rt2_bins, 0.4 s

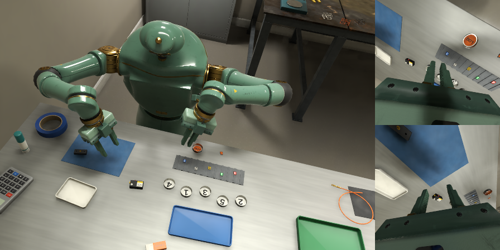R 643 -96 95, 5 32 -95, -89 45 10, 46. L 571 159 106, 22 -28 -93, -11 94 -31, 13. Camera 1233 167 908, -68 -2 -73, -14 99 10

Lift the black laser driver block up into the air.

0 154 162 119 142 114 181 149 131 119 133 115 116 136 225
